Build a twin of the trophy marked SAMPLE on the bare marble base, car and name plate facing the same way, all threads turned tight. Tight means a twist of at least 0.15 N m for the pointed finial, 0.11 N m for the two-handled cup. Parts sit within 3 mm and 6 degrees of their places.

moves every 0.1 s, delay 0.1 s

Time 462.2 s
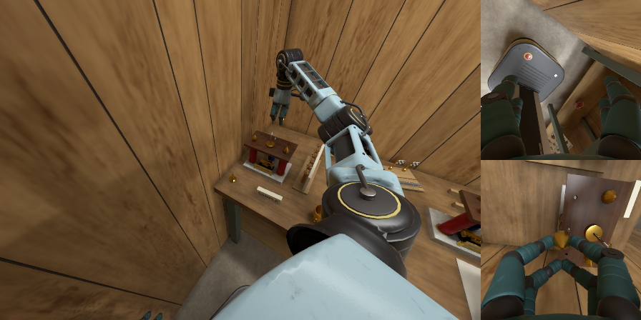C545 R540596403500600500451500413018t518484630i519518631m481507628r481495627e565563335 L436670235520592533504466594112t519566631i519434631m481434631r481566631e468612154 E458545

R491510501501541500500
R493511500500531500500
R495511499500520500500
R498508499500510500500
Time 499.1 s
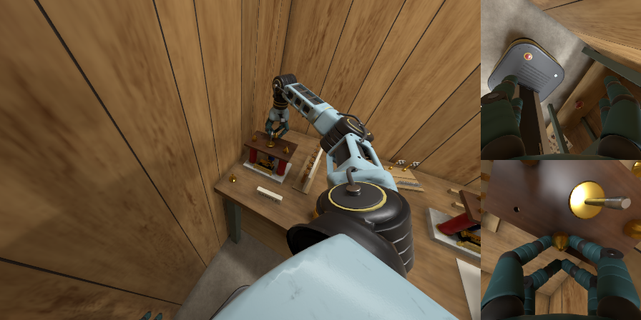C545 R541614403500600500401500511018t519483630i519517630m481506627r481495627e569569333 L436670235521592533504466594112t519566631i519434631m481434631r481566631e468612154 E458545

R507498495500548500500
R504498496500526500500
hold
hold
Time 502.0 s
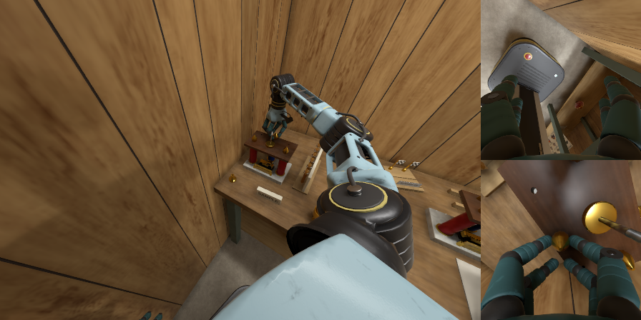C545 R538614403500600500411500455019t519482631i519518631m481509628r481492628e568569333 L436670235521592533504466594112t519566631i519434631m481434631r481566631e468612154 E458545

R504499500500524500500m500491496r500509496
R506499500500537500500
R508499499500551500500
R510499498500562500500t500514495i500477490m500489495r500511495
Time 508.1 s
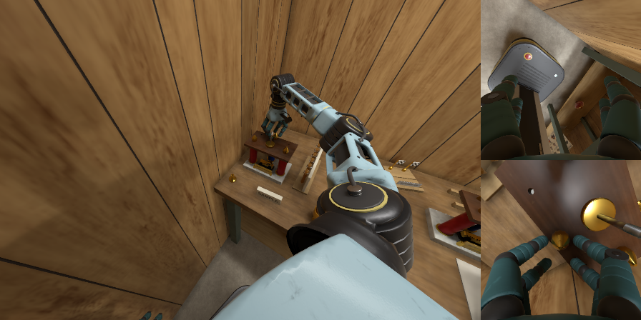C545 R538614403500600500410500456032t519476631i519524631m481522631r481478631e568569333 L436670235521592533504466594112t519566631i519434631m481434631r481566631e468612154 E458545

R500499498m500501500
hold
hold
Rt500511500i500488500m500490500r500511500
R500500499500501500500t500504499i500494499m500494499r500505499
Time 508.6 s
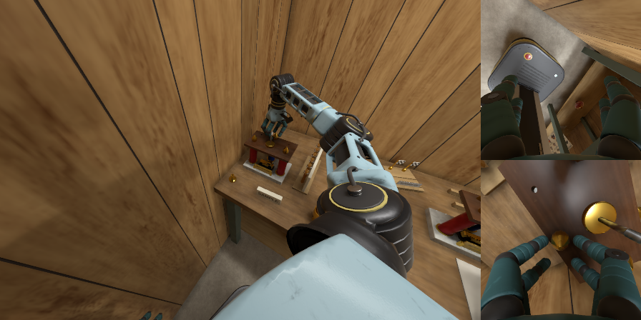C545 R538614403500600500412500453032t519476631i519524631m481523631r481477631e568569333 L436670235521592533504466594112t519566631i519434631m481434631r481566631e468612154 E458545

Rt500504500i500496500m500496500r500503500
R500500499500501500500t500500499m500495500r500505500
R500499499500502500500r500504501
R500499499500503500500r500504500
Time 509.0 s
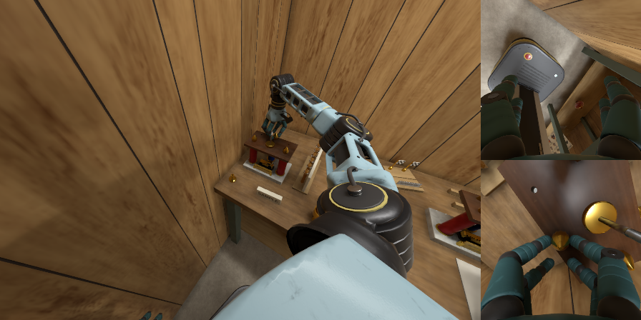C545 R538614403500600500411500454023t519480631i519519631m481516631r481483631e568569333 L436670235521592533504466594112t519566631i519434631m481434631r481566631e468612154 E458545

R501499499500506500500t500505499i500492498m500495498r500505498
R502499499500512500500t500511497i500483494m500488494r500512494
R504499499500524500500t500516494i500476489m500481490r500519490
R506499500500537500500
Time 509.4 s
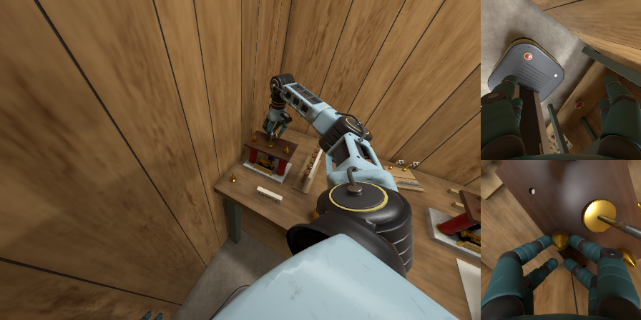C545 R538614403500600499408500460020t519481631i519518631m481509629r481490629e568569333 L436670235521592533504466594112t519566631i519434631m481434631r481566631e468612154 E458545

R508499499500551500500t500515494i500476489m500488494
R510499498501562500500i500477490r500512494
R511499496500568500500
R510499494500567500500
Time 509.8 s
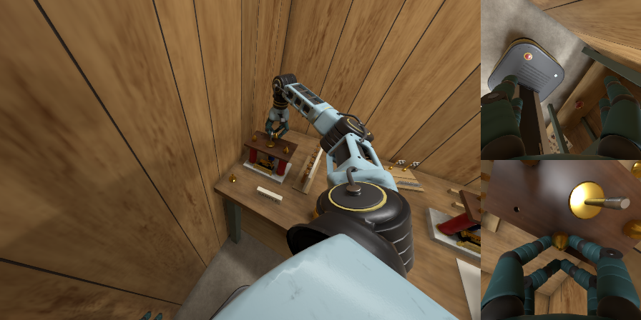C545 R541614403500600500401500511018t518482630i519517631m481505627r481494627e569569333 L436670235521592533504466594112t519566631i519434631m481434631r481566631e468612154 E458545

R507499495500549500500
hold
hold
hold
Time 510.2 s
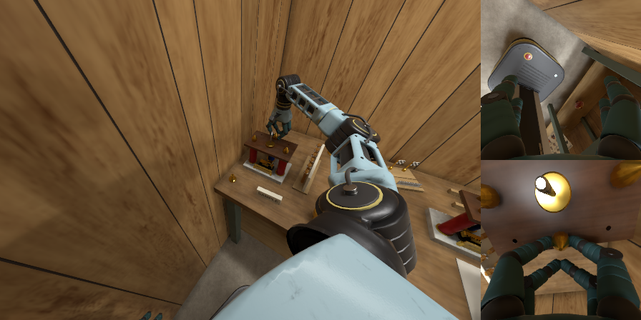C545 R543614402500600500425500566018t518483630i519517631m481505627r481494627e571569332 L436670235521592533504466594112t519566631i519434631m481434631r481566631e468612154 E458545

hold
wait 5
R500499499500494500500t500507498i500488496m500494497r500506497
R499499500500485500500t499500500i500499500m500501500r500501500
R496499501500468500500t500498500i500502500m500502500r500498500
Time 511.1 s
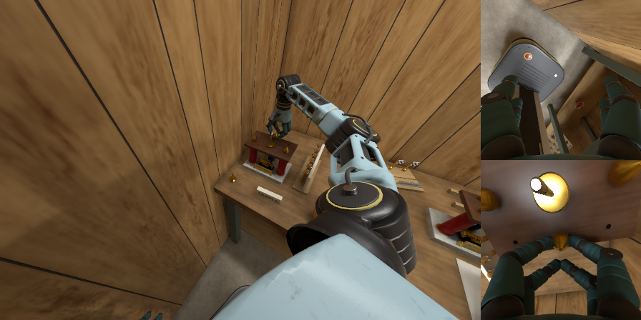C545 R543614402500600500425500566019t518482630i519517631m481505627r481494627e572569332 L436670235521592533504466594112t519566631i519434631m481434631r481566631e468612154 E458545

R493500502500453500500t500496500i500503500m500504500r500496500
R491499502500442500500t501494500i500504499m500510501r500490501
R490499500500438500500i500504499m500512502r500488502
R489498498501437500500t500499501i500503500m500511503r500489503
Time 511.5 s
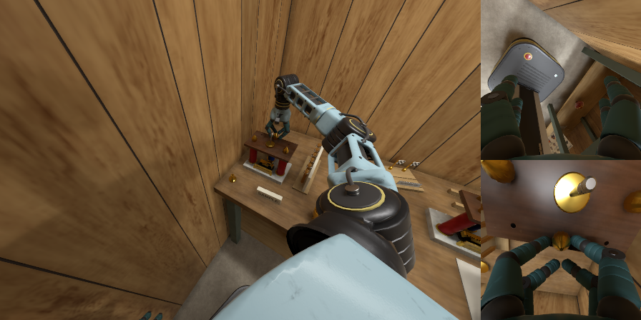C545 R542614403500600499403500526027t518478630i519521631m481510628r481490628e569569332 L436670235521592533504466594112t519566631i519434631m481434631r481566631e468612154 E458545

R490499497501440500500i500501500m500508502r500492502
R493499497501457500500
Rm500503501r500497501
Rm500502501
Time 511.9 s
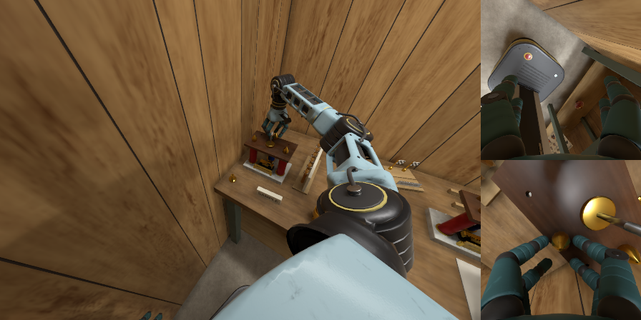C545 R538614403500600500408500460031t518477631i519524631m481521630r481479630e568569333 L436670235521592533504466594112t519566631i519434631m481434631r481566631e468612154 E458545

hold
R500498499500500500500r500499500
hold
hold
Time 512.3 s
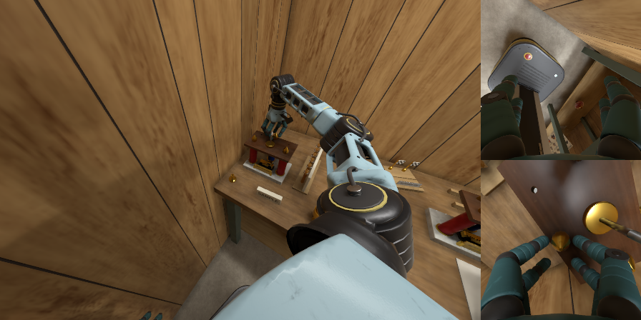C545 R538614403500600500411500454030t518477631i519524631m481523631r481477631e568569333 L436670235521592533504466594112t519566631i519434631m481434631r481566631e468612154 E458545

R500499498
hold
hold
hold
R500499499t500506500i500489500m500489500r500511500
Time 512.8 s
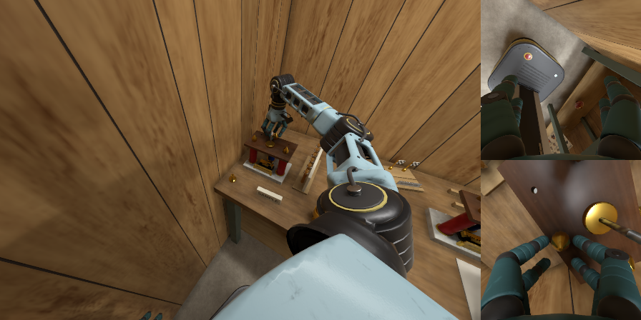C545 R538614403500600500411500454030t518477631i519524631m481523631r481477631e568569333 L436670235521592533504466594112t519566631i519434631m481434631r481566631e468612154 E458545

hold
R500499499500501500500t500506500i500495500m500494500r500505500
Rt500501500r500502500
R500499499500502500500t500507497i500490496m500492496r500507497
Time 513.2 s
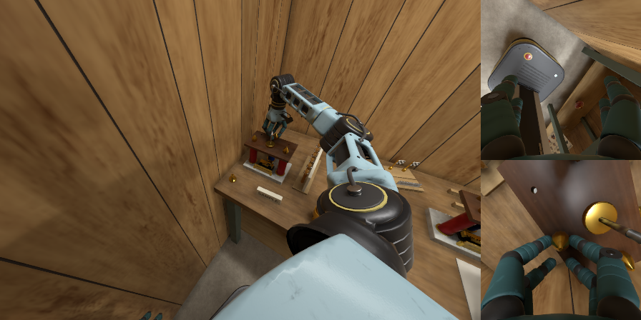C545 R538614403500600500411500454020t518482632i519518632m481515631r481485631e568569333 L436670235521592533504466594112t519566631i519434631m481434631r481566631e468612154 E458545

R500499499500502500500t500512495i500481492m500484492r500516493
R501499499500506500500t500515494i500475489m500479490r500520490
R502498499500512500500
R504498500500524500500t500515494r500512494
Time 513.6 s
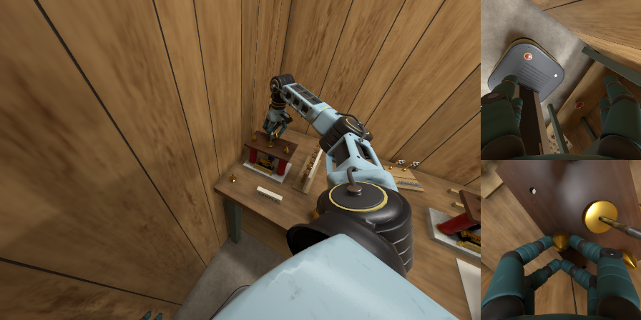C545 R538614403500600499409500458017t518483631i519517631m481505627r481494627e568569333 L436670235521592533504466594112t519566631i519434631m481434631r481566631e468612154 E458545

R506498500500537500500m500488494
R508498500500551500500
R510498498500562499500
R511499496500568499500
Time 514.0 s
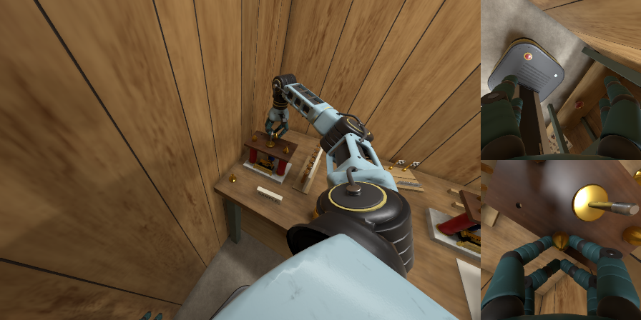C545 R540614403500600499400500501017t518483631i519517631m481505627r481494628e568569333 L436670235521592533504466594112t519566631i519434631m481434631r481566631e468612154 E458545

R510499494500567499500
R507498495500548500500
R504498496500526500500
hold
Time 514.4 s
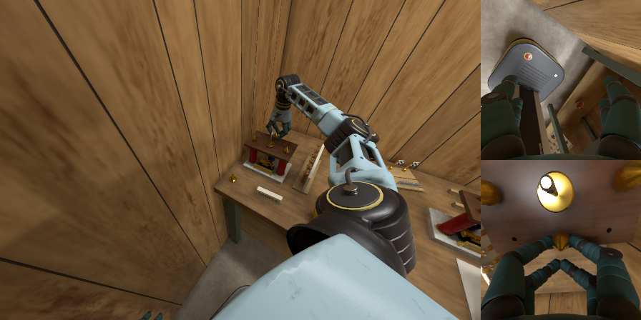C545 R543614402500600500423500564017t518483631i519517631m481505627r481494628e571569332 L436670235521592533504466594112t519566631i519434631m481434631r481566631e468612154 E458545

hold
hold
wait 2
R499498499500493500500t500511496i500482493m500491496r500509496
R498498500500484500500t500504499i500494498m500497499r500503499
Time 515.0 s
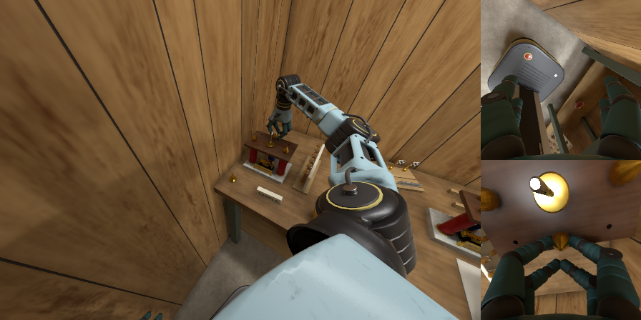C545 R543614402500600500426500567017t518483631i519517631m481505627r481494628e572569331 L436670235521592533504466594112t519566631i519434631m481434631r481566631e468612154 E458545

R496498502500468500500t500499500i500501500m500501500r500499500
R493498502500453500500t500497500i500503500m500503500r500497500
R491499502500443500500t500495500i500504500m500505500r500495500
R489499500500438500500t500493500i500506500m500512502r500489502
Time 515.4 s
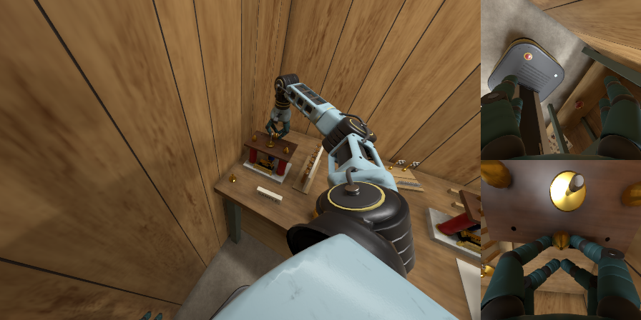C545 R542614403500600499406500534023t518481631i519520631m481507628r481491628e570569332 L436670235521592533504466594112t519566631i519434631m481434631r481566631e468612154 E458545

R490499498501437500500t500496500m500513502r500488502
R491498497501440500500t500499500i500502499m500511502r500490502
R493498497500457500500m500507502
R496498498500477500500i500499500m500505501r500496501
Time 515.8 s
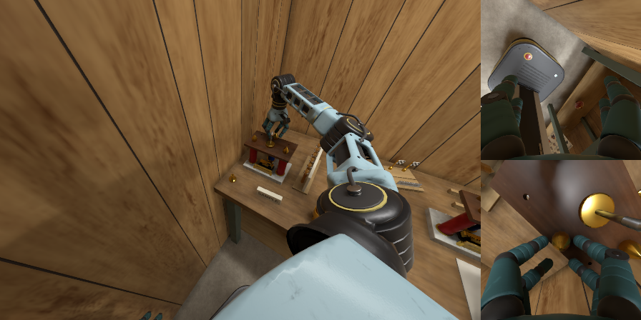C545 R539614403500600500406500465032t518476631i519524631m481520630r481480630e568569333 L436670235521592533504466594112t519566631i519434631m481434631r481566631e468612154 E458545

Rm500503501
hold
R500499498
hold
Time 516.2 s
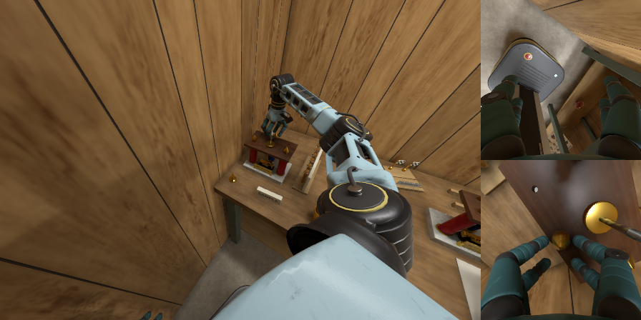C545 R538614403500600500412500453031t518477631i519524631m481523631r481477631e568569333 L436670235521592533504466594112t519566631i519434631m481434631r481566631e468612154 E458545

hold
Rt500511500i500489500m500489500r500510500
R500500498500501500500t500503499i500494499m500495499r500505499
Rt500503500i500496500m500496500r500503500
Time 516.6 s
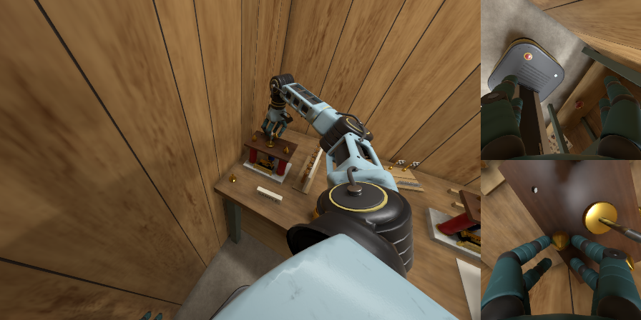C545 R538614403500600500411500453022t518481631i519519631m481519631r481481631e568569333 L436670235521592533504466594112t519566631i519434631m481434631r481566631e468612154 E458545

Rt500499500m500495500r500504500
R500499499500501500500m500496501
R501499499500503500500m500496500
R501499499500507500500t500504499i500494498m500496498r500503499
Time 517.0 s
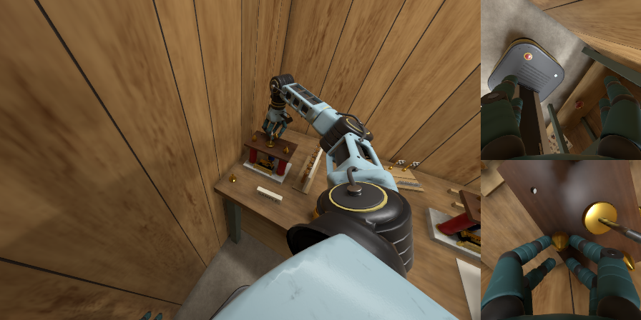C545 R538614403500600500411500455022t518480631i519519631m481514631r481485631e568569333 L436670235521592533504466594112t519566631i519434631m481434631r481566631e468612154 E458545

R502499499500512500500t500510497i500485495m500488495r500511496
R504499500500524500500t500515494i500478490m500482490r500518491
R506499500500537500500i500477490m500483491r500517491
R508499500500551500500t501515494i500476489r500513493
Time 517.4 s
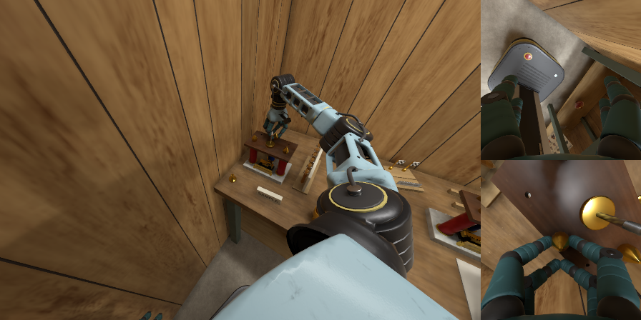C545 R539614403500600499404500471018t518483630i519517631m481505627r481493628e568569333 L436670235521592533504466594112t519566631i519434631m481434631r481566631e468612154 E458545

R510498498501562500500
R511498496501568500500
R510498494500567500500
R507498494500548500500
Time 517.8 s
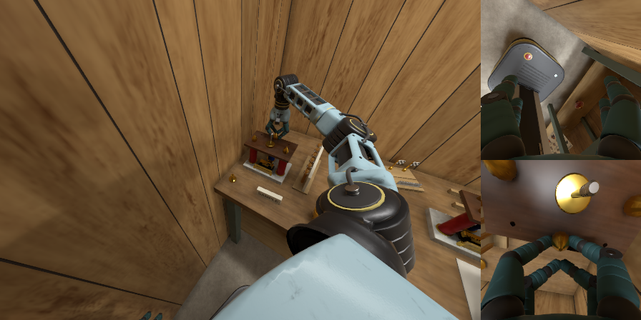C545 R542614403500600500408500540017t519483630i519517631m481505627r481494627e570569332 L436670235521592533504466594112t519566631i519434631m481434631r481566631e468612154 E458545

R504498496500526500500
hold
hold
hold
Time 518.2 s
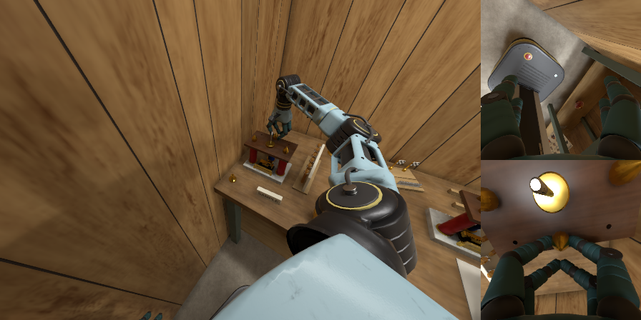C545 R543614402500600500426500567017t519483630i519517631m481505627r481494627e572568331 L436670235521592533504466594112t519566631i519434631m481434631r481566631e468612154 E458545

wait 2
R499498499500494500500t500511497i500482493m500491496r500509496
R498498500500485500500t500504499i500494498m500497499r500503499
R496498501500468500500t500499500i500501500m500501500r500499500
R493499501500452500500t500497500i500503500m500503500r500497500
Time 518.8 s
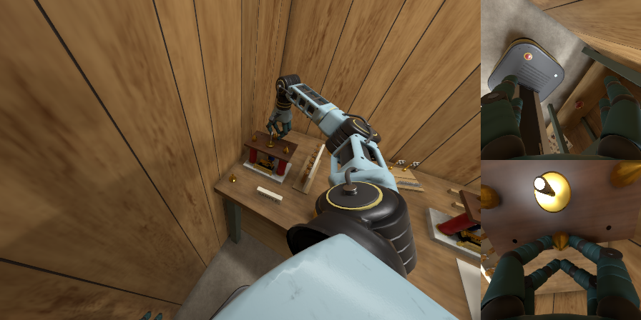C545 R543614402500600500422500563018t519482631i519517631m481505627r481493628e571569331 L436670235521592533504466594112t519566631i519434631m481434631r481566631e468612154 E458545

R491499501500442500500t500495500i500504500m500505500r500495500
R490499500500438500500t500493500i500505500m500512502r500489502
R490499499500437500500t500496500m500513503r500488503
R490498497500440500500t500499500i500502500m500511503r500490502
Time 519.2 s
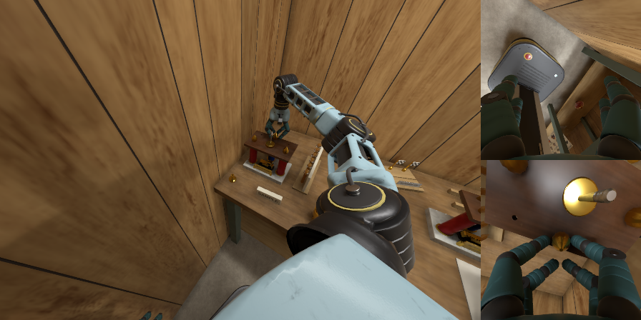C545 R541614403500600500400500508028t519477631i519522631m481511628r481488628e569569333 L436670235521592533504466594112t519566631i519434631m481434631r481566631e468612154 E458545

R493498497500457500500m500507502r500494501
Rm500504501r500496501
R499499498
Rm500502500
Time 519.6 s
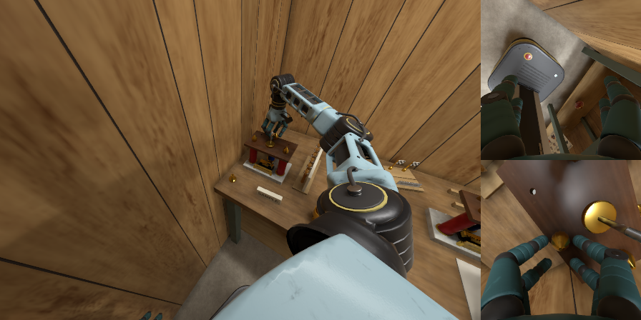C545 R538614403500600499411500455031t519476631i519524631m481522631r481478631e568569333 L436670235521592533504466594112t519566631i519434631m481434631r481566631e468612154 E458545

hold
hold
R500499499t500511500i500489500m500490500r500510500
Rt500503499i500493498m500495499r500506498
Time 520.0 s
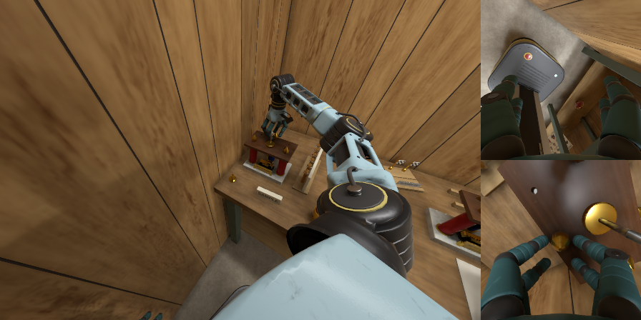C545 R538614403500600499411500454031t519477631i519524631m481523631r481477631e568569333 L436670235521592533504466594112t519566631i519434631m481434631r481566631e468612154 E458545

Rt500503500i500496500m500497500r500504500
R500499499501501500500t500499500m500496500r500505500
R500499499501502500500i500499500r500503501
R500499499500503500500t500499500r500504500
R501499500500506500500t500503499i500494498m500497499r500503499
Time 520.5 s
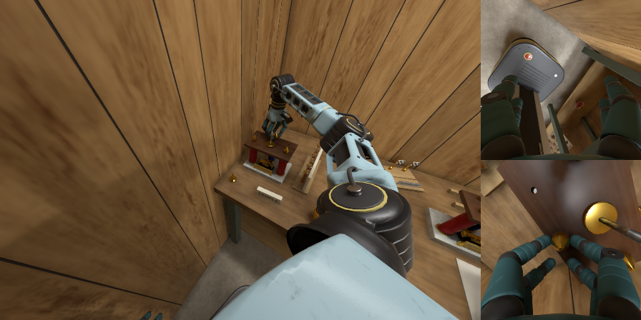C545 R538614403500600500411500455023t519480631i519519632m481516631r481485631e568569333 L436670235521592533504466594112t519566631i519434631m481434631r481566631e468612154 E458545

R502499500500512500500t500509497i500485495m500490496r500511495
R504499500500524500500t500514495i500478491m500482492r500518491
R506499500500537500500t500514495i500476490m500482492r500518491
R508499500500551500500t500514495
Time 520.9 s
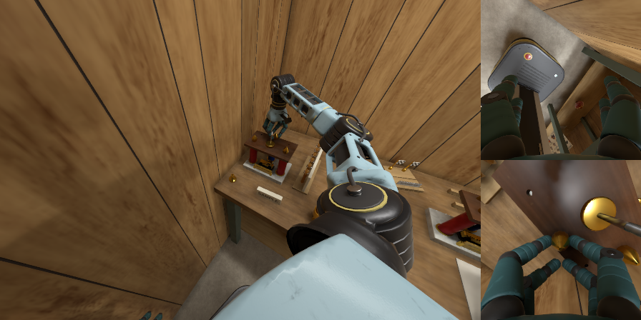C545 R539614403500600500406500467019t519482630i519517631m481507628r481494627e568569333 L436670235521592533504466594112t519566631i519434631m481434631r481566631e468612154 E458545

R510499498500562500500
R511499496500568500500
R510499494500567499500
R507498495500548499500
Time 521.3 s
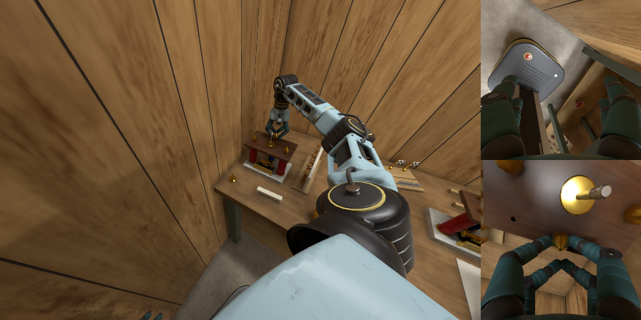C545 R542614403500600500405500531018t519483630i519517631m481506628r481495627e570569332 L436670235521592533504466594112t519566631i519434631m481434631r481566631e468612154 E458545

R504498496500526500500
hold
hold
hold
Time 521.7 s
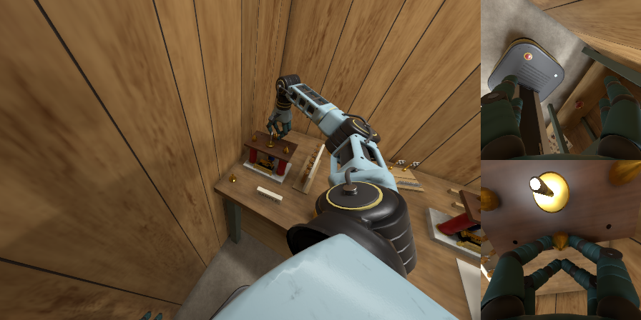C545 R543614402500600500426500567018t519483630i519517631m481506628r481495627e572569331 L436670235521592533504466594112t519566631i519434631m481434631r481566631e468612154 E458545

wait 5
R500498499500493500500t500507498i500488496m500494497r500506497
R498498500500484500500t500499500i500499500m500501500r500501500
R496498501500468500500t500498500i500502500m500502500r500498500
R493498502500453500500t500496500i500504500m500504500r500496500
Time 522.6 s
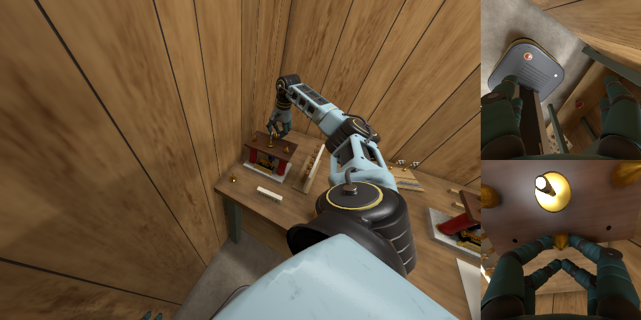C545 R543614402500600500422500562020t519482630i519518632m481507628r481495627e571569332 L436670235521592533504466594112t519566631i519434631m481434631r481566631e468612154 E458545

R491499501500443500500t500494500i500505499m500510501r500489501
R490499500500438500500t500495500i500504499m500512502r500487502
R489499498501437500500t500499501i500502500m500511503r500488503
R491499497501440500500m500507502r500492502
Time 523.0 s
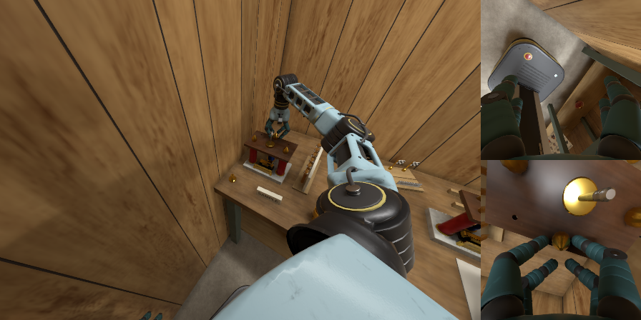C545 R541614403500600499400500508031t519476630i519523631m481515629r481486629e569569333 L436670235521592533504466594112t519566631i519434631m481434631r481566631e468612154 E458545

R493498497501457500500m500504501r500495501
R497498498500477500500m500503500r500497501
Rm500502500
hold
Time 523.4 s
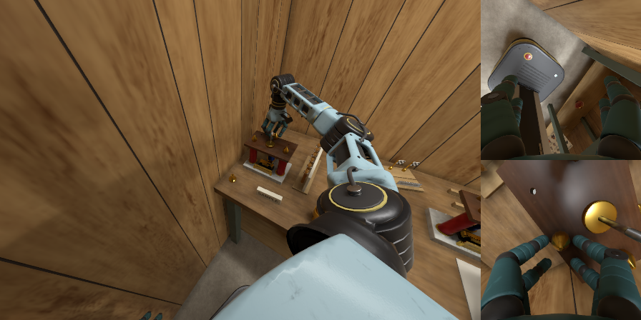C545 R538614403500600500411500455031t519477631i519524631m481522631r481478630e568569333 L436670235521592533504466594112t519566631i519434631m481434631r481566631e468612154 E458545

Rr500499500
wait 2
R499500498t500506500i500493500m500495500r500506500
Ri500489500m500489500r500511500
R499500498500501500500t500506499i500494499
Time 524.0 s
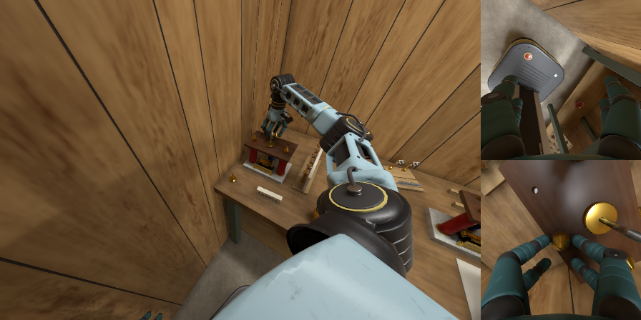C545 R538614403500600500411500454025t519480631i519521631m481521631r481479631e568569333 L436670235521592533504466594112t519566631i519434631m481434631r481566631e468612154 E458545

Rt500501499i500497499m500495500r500505500
R500500499500502500500t500504499i500494498m500498499r500502499
R500499499500503500500t500510497i500485495m500491496r500510496
R501499499500506500500t500515495i500478491m500483492r500517492
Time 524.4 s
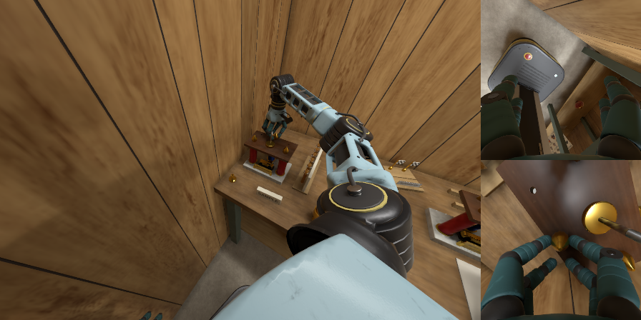C545 R538614403500600499411500455020t519481631i519517631m481513630r481487631e568569333 L436670235521592533504466594112t519566631i519434631m481434631r481566631e468612154 E458545

R502499500501512500500t500516494i500476489m500482491r500518491
R504499500501524500500t500517493i500475489
R506499500500537500500m500488494
R508499500500551500500
